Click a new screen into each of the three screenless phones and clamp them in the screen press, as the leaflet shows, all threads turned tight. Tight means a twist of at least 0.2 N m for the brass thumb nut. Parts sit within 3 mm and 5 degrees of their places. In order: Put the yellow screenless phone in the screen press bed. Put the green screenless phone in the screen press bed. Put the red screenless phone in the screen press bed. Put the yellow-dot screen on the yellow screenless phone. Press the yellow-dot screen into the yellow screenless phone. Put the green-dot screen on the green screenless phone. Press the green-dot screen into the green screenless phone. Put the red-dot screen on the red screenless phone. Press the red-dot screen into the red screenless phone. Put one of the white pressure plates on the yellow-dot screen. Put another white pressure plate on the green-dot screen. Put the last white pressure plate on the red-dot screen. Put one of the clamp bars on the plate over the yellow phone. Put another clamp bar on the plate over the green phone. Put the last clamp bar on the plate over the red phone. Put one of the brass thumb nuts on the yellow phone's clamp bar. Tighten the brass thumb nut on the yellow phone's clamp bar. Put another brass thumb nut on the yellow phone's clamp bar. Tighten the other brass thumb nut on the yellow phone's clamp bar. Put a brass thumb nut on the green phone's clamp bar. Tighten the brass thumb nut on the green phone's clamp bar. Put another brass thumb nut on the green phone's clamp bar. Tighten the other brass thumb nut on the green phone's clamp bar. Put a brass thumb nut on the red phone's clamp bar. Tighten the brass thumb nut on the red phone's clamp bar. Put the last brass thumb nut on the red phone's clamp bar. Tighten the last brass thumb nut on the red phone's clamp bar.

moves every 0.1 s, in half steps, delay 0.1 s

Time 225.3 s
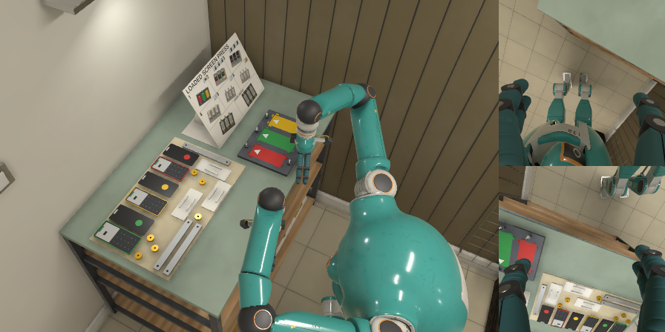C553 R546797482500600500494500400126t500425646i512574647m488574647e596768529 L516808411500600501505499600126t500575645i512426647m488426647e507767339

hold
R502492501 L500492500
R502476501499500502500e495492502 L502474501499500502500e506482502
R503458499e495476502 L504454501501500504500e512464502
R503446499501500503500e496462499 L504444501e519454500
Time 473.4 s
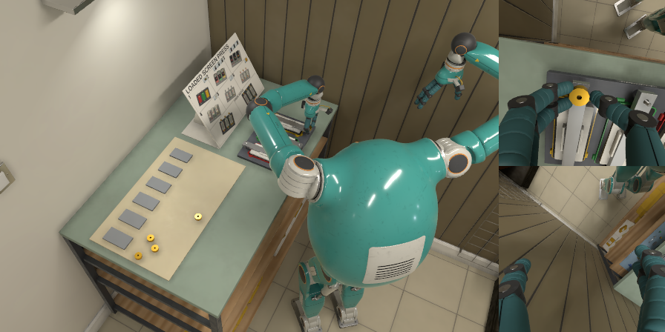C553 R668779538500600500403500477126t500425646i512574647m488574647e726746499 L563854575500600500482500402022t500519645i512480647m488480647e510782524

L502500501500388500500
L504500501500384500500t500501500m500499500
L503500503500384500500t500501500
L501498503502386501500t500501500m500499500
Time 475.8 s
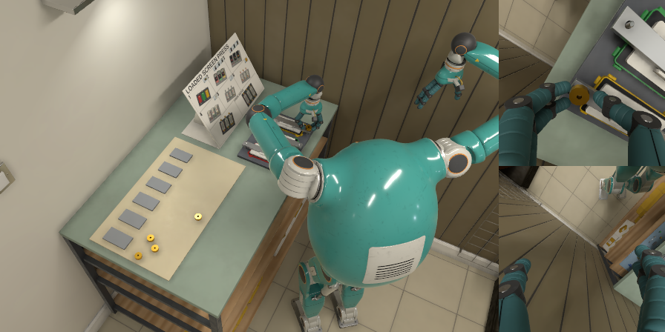C553 R667779538500600500403500477126t500425646i512574647m488574647e726746499 L563854576500600501403500477028t500523645i512478647m488478647e510789523

L502500501500458500500
hold
L500498500500498500500
hold
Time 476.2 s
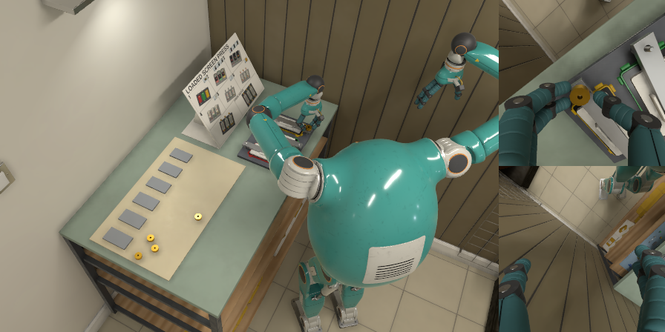C553 R668779538500600500403500477126t500425646i512574647m488574647e726746499 L563854576500600501409500459028t500523645i512478647m488478647e510789523

hold
L500500500500506500500t500496500i500505500m500505500
L500500500500516500500t500495500
L500500500500540500500i500505500m500506500
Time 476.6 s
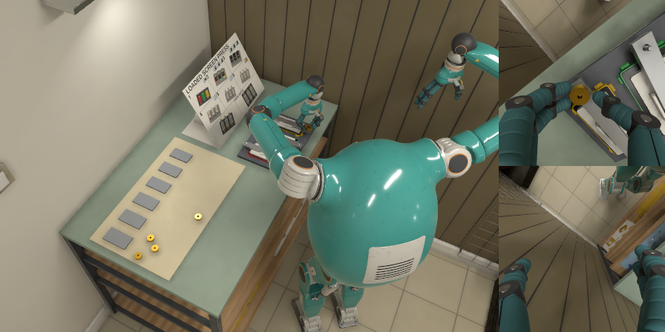C553 R668779538500600500403500477126t500425646i512574647m488574647e726746499 L563854576500600501407500464022t500520645i512481647m488481647e510789523

L499500502500568500500t500495500i500501500m500506500
L499500502500594500500t500495500m500501500
L500502500499608502500t500499500i500502499m500502499
L500502500499616502500t500492497i500510497m500508497
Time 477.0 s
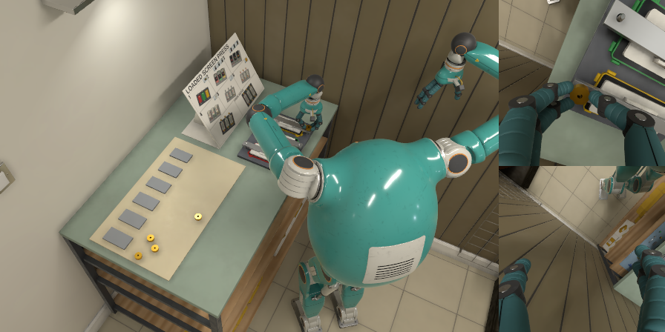C553 R667779538500600500403500477126t500425646i512574647m488574647e726746499 L563854576500600501404500528018t500517646i512481647m488483647e510788523

L502502501500616500500t500484492i500516494m500516494
L500502500500616500500t500478489i500519492m500519492
L500500500500616500500
L500500500499618502500t500478489i500518493m500518492
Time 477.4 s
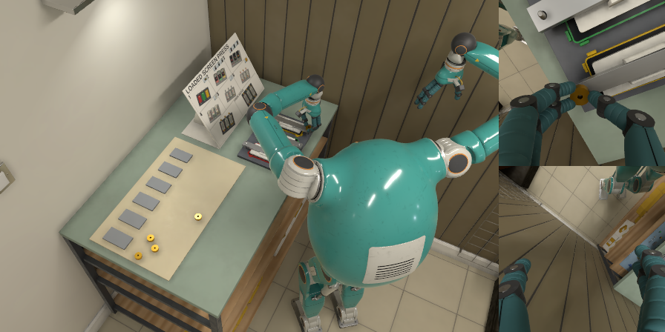C553 R668779538500600500403500477126t500425646i512574647m488574647e726746499 L563854576500600501460499591014t500516645i512485646m488485646e511786524

L500500500499616502500
L501500498500616500500
L501500498500616500500
L501500498500616500500
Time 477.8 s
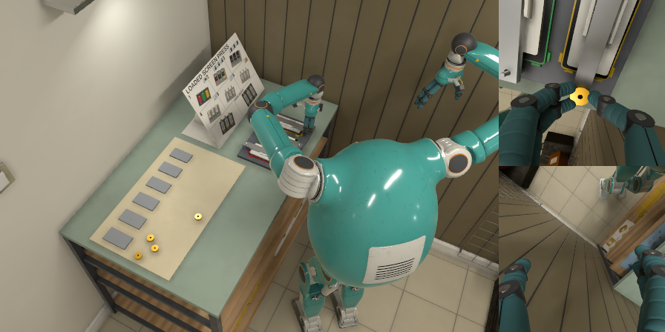C553 R668779538500600500403500477126t500425646i512574647m488574647e726746499 L564854576500600501544499590014t500516645i512485646m488485646e511785524

L501500498500616500500
L501500498502616501500
L501500498502614501500
L499500497500598500500t500483492i500513495m500513495
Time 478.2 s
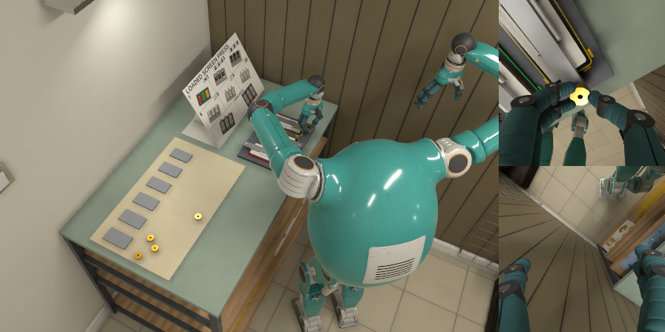C553 R668779538500600500403500477126t500425646i512574647m488574647e726746499 L564854576500600501597500524014t500516645i512485646m488485646e511783524

L499500497500580500500t500485494i500512496
L499500497500572500500t500483492i500513495
L498500499500570500500t500481491i500515494m500515494
L498500499500570500500t500479489i500517493m500517493
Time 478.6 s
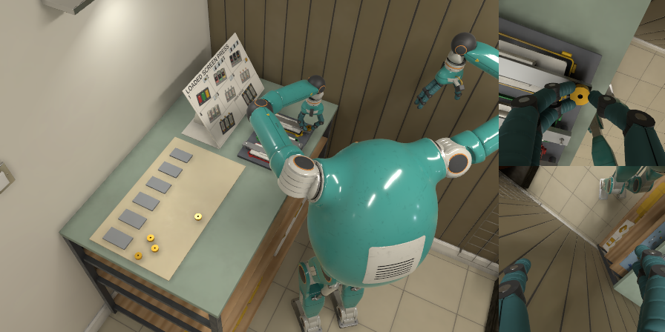C553 R668779538500600500403500477126t500425646i512574647m488574647e726746499 L564854576500600501595500469014t500516645i512484647m488486646e511783524

L498500499499568502500t500478489i500518493
L500500500499552502500
L500500500500488500500
hold
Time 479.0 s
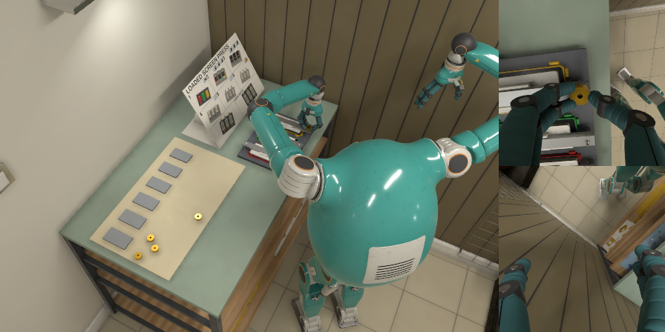C553 R668779538500600500403500477126t500425646i512574647m488574647e726746499 L564854575499600501585501447014t500516645i512484647m488486646e511782524

hold
hold
hold
L500500500500512500500
L500500500500524500500
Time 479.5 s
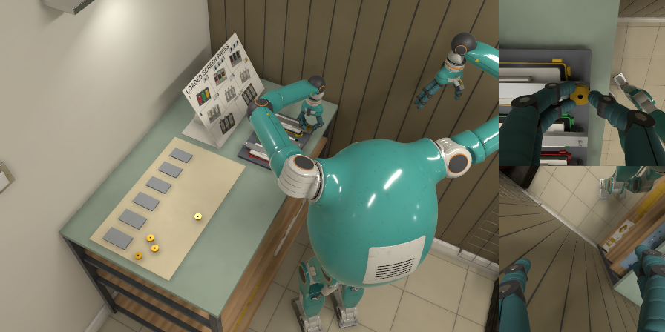C553 R668779538500600500403500477126t500425646i512574647m488574647e726746499 L564854575500600501585501448014t500516645i512484647m488486646e511783524

L500500500500528500500
L500500500500528500500
L500500500500528500500
L500500500500492500500i500520492m500516494
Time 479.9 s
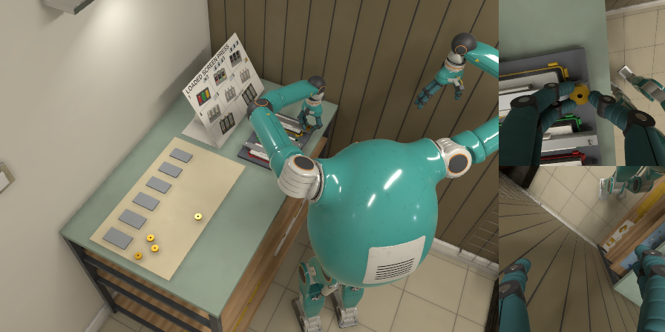C553 R667779538500600500403500477126t500425646i512574647m488574647e726746499 L564854575499600501573501432014t500516645i512483647m488487646e511782524

L501500503
hold
hold
hold
L501500503500512500500
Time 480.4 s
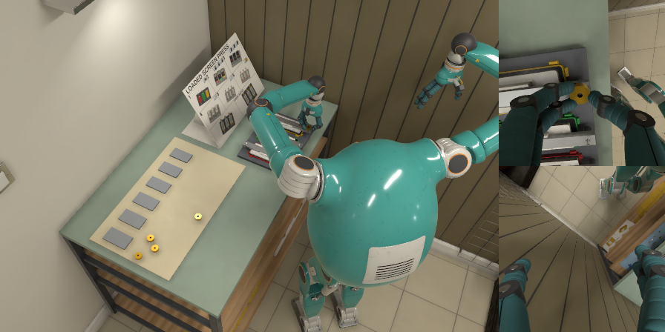C553 R667779538500600500403500477126t500425646i512574647m488574647e726746499 L564854575499600501579501439014t500516645i512483647m488487646e511782524

L501500503500522500500
L501500503500526500500
L501500503500528500500i500521491m500513494
L504500501501528498500
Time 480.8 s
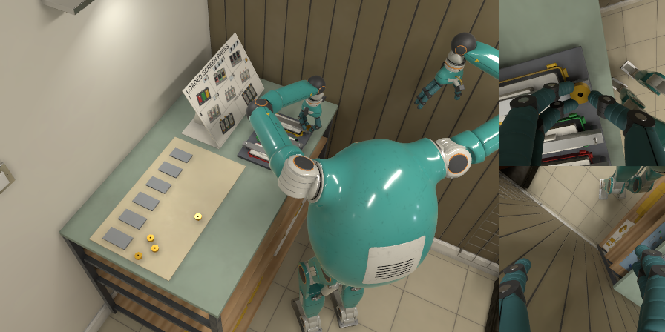C553 R667779538500600500403500477126t500425646i512574647m488574647e726746499 L563854575499600501567501426013t500516645i512483647m488489646e511782524

L504500501501526498500
L506500502500516500500t500478489i500522491m500510496
hold
hold
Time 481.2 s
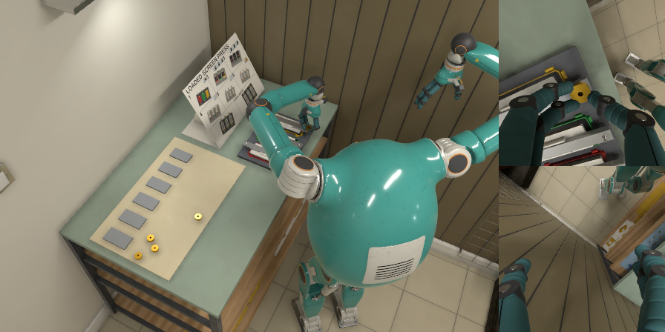C553 R667779538500600500403500477126t500425646i512574647m488574647e726746499 L563854575499600501558502419012t500515644i512482647m488490645e510782524

L506500502499514497500
L506500502499524497500
L506500502501528498500
L508500503500530500500i500524490m500507497
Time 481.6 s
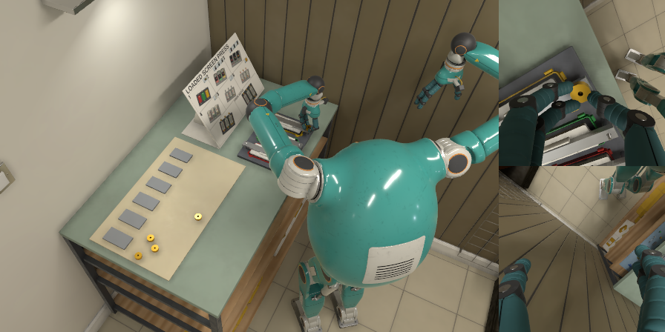C553 R667779538500600500403500477126t500425646i512574647m488574647e726746499 L563854575499600501547501412012t500515644i512482647m488492645e510782524

L508500503500530500500
L508500503501528498500
L502500501500496500500
Li500526489m500504498
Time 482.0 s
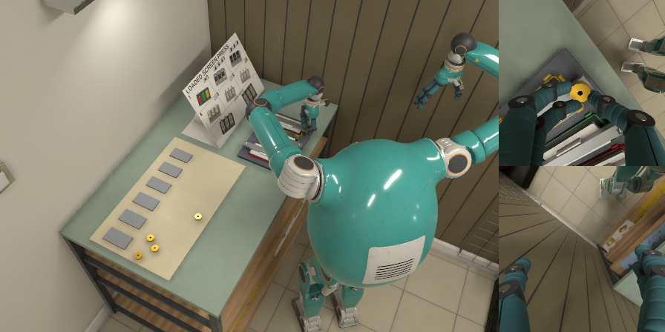C553 R667779538500600500403500477126t500425646i512574647m488574647e726746499 L562854575499600501538501408012t500515644i512481647m488493645e510782524

hold
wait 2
Lt500482492i500521492m500503499
Lt500493498i500508498m500501500
L501502503t500501500i500499500m500499500
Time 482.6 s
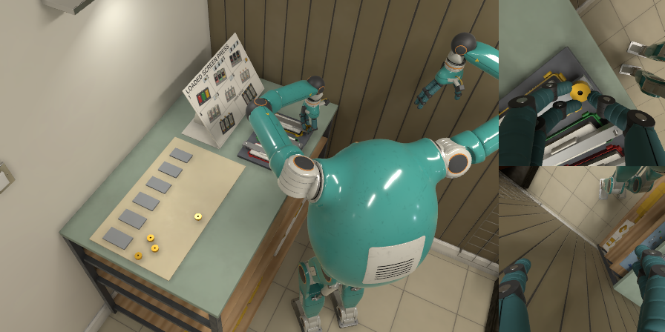C553 R667779538500600500403500477126t500425646i512574647m488574647e726746499 L562854575498600501541501409012t500516645i512481647m488492645e510782524

Lt500502500i500498500m500498500
Lt500503500i500497500m500496500
Lt500503499i500496499m500495500
Lt500507500i500495500m500484502
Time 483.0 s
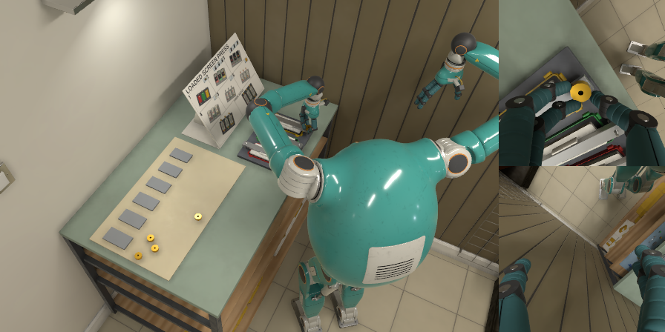C553 R667779538500600500403500477126t500425646i512574647m488574647e726746499 L562854575498600501540501408019t500519645i512478647m488490645e510782524

Li500498500m500482502
Lt500504501m500487501
Lm500496501
hold
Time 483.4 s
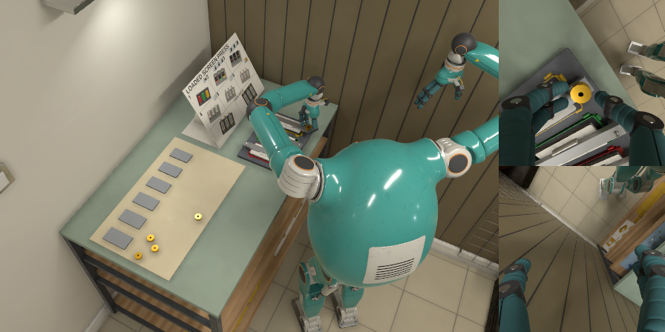C553 R667779538500600500403500477126t500425646i512574647m488574647e726746499 L562854575499600501540501408033t500525645i512475647m488475647e510782524

hold
L501496498m500501500
L501474498
L495448496
L469444472500484500500
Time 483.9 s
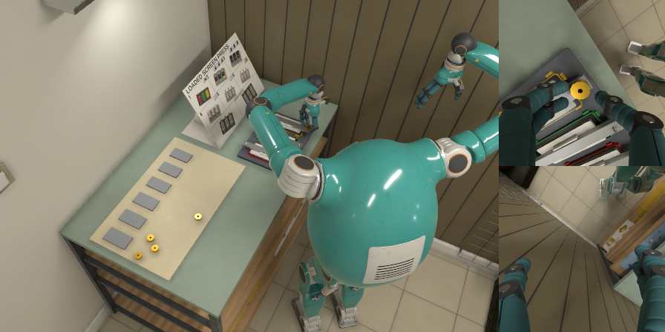C553 R668779538500600500403500477126t500425646i512574647m488574647e726746499 L562848575499600501540502408033t500525646i512475647m488476647e509779524

L439456445500466500500
L416476426499452502500
L408492417499442502500
L406500412500438500500
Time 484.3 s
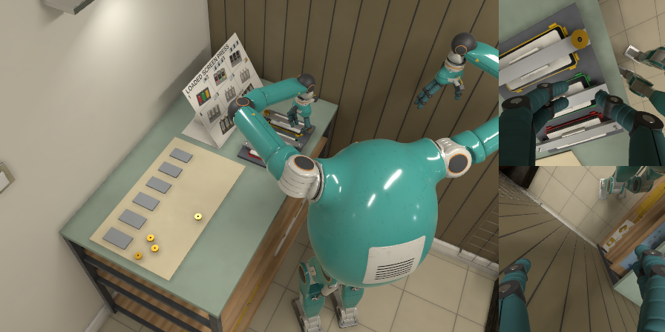C553 R667779538500600500403500477126t500425646i512574647m488574647e726746499 L546842560498600501568502427033t500525646i512475647m488476647e490774513

L404500411498438499500
L404500411498438499500
L406502412500440500500
L406502412500440500500
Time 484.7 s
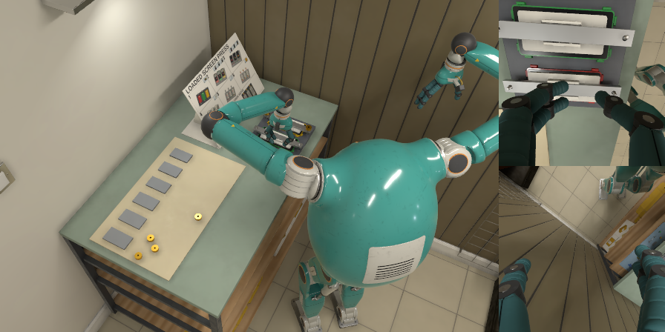C553 R667779538500600500403500477126t500425646i512574647m488574647e726746499 L525842540498600501594502465033t500525646i512475647m488476647e470771493

L406500412497438501500e442468387
L405500414497438501500e454462382
L405500414500440500500e467460376
L406502412500440500500e477456371
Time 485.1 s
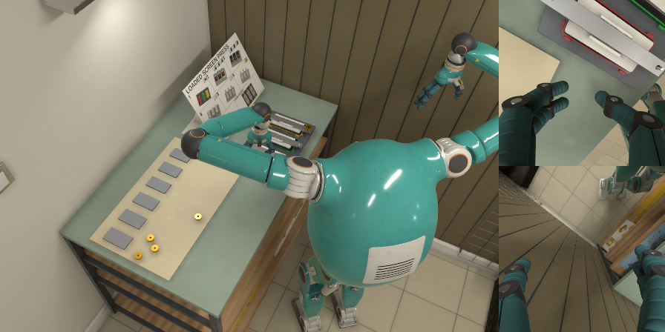C553 R667779538500600500403500477126t500425646i512574647m488574647e726746499 L505842521498600500599502511033t500525646i512475647m488476647e460763466

L406500412500440500500
L408500413500440500500
L407500415500440500500
L405502414500438500500
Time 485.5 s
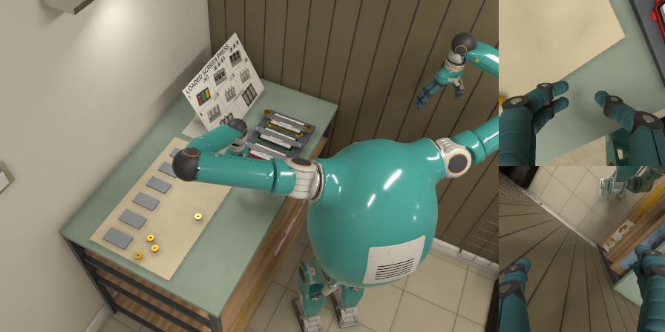C553 R668779538500600500403500477126t500425646i512574647m488574647e726747500 L484842501498600500584502554033t500525646i512475647m488476647e461752439

L407504415500440500500
L410510418500444500500
L415518422500448500500
L426524432500458500500e519484464
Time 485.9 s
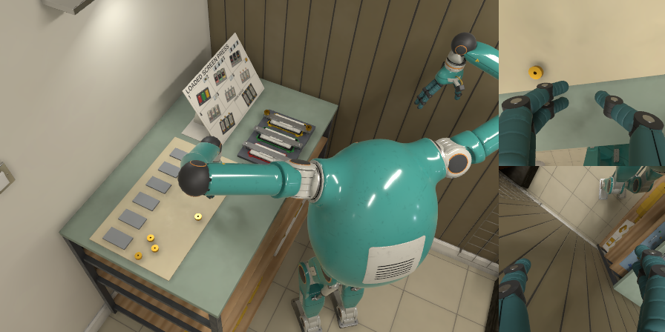C553 R668779538500600500403500477126t500425646i512574647m488574647e726746500 L464845483499600500553501585033t500525646i512475647m488476647e468742423

L439530445500468500500
L453532458500476500500
L468530470500484500500
L482516485499492502500
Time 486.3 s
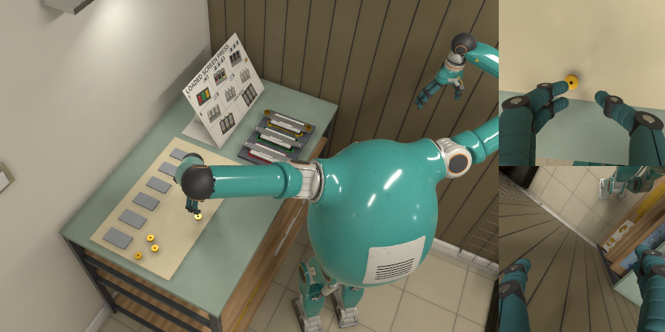C553 R667779538500600500403500477126t500425646i512574647m488574647e726746499 L454851473499600500536500593033t500525646i512475647m488476647e469742420

hold
L500500500500500500500
hold
hold
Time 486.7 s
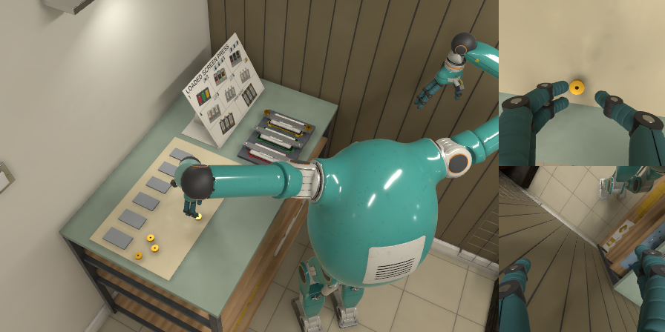C553 R668779538500600500403500477126t500425646i512574647m488574647e726746499 L453852472499600500535501594033t500525646i512475647m488476647e469742420

L505514493500498500500
L509528486501496498500
L506534487
L501532496
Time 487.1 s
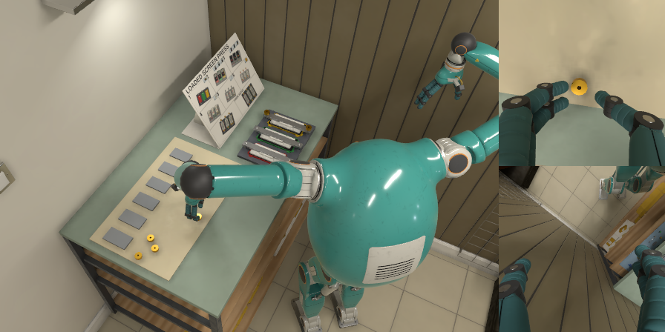C553 R668779538500600500403500477126t500425646i512574647m488574647e726746499 L454856470500600500534500594033t500525646i512475647m488476647e468743422

L500526500
L500520500
L500514500
L500510500
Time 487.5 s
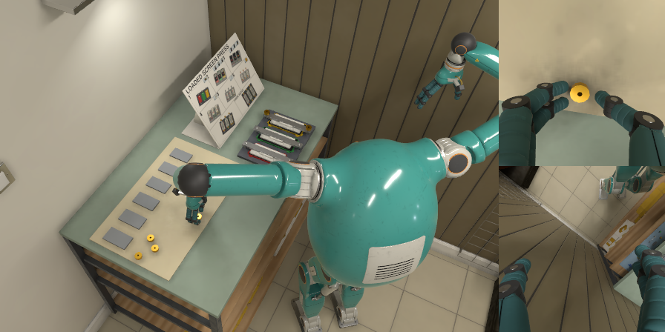C553 R667779538500600500403500477126t500425646i512574647m488574647e726746499 L454861470500600500534500594033t500525646i512475647m488476647e466745424

hold
L500502500
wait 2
Lt500495500i500506500m500506500
hold
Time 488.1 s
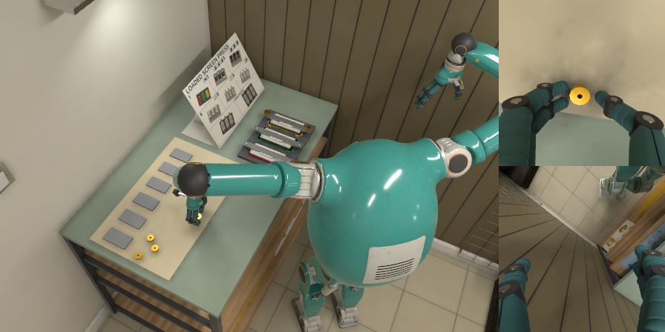C553 R668779538500600500403500477126t500425646i512574647m488574647e726746499 L454862470500600500534500594032t500525646i512476647m488476647e466745425

Lt500495500i500506500m500506500
Lt500495500i500506500m500506500
Lt500495500i500506500m500506500
Lt500495500i500507500m500506500
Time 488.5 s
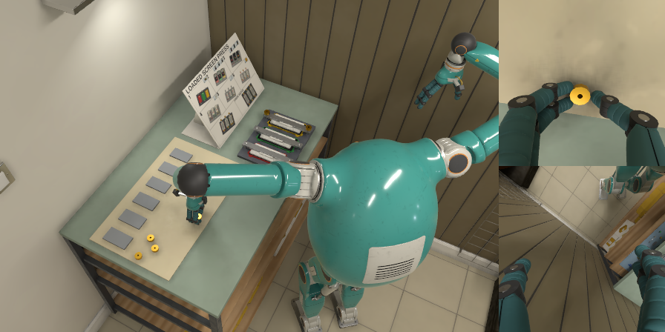C553 R667779538500600500403500477126t500425646i512574647m488574647e726746499 L454862470500600500534500594019t500519646i512482647m488483647e466745425

Lt500498499i500503499m500502499
Lt500495498i500505498m500504498
Lt500491496i500507496m500506497
Lt500490496
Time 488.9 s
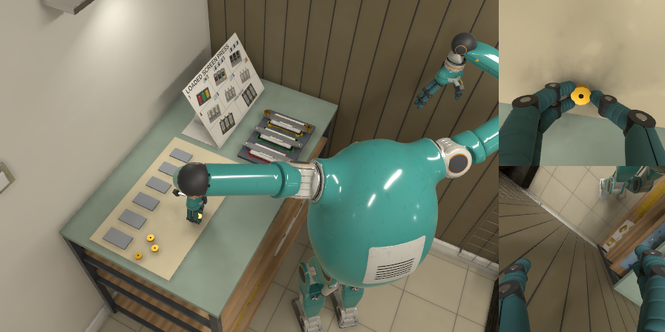C553 R667779538500600500403500477126t500425646i512574647m488574647e726746499 L454862470500600500534500594017t500518646i512484647m488485647e466745425

Li500508497m500507497
Lm500507498
hold
hold
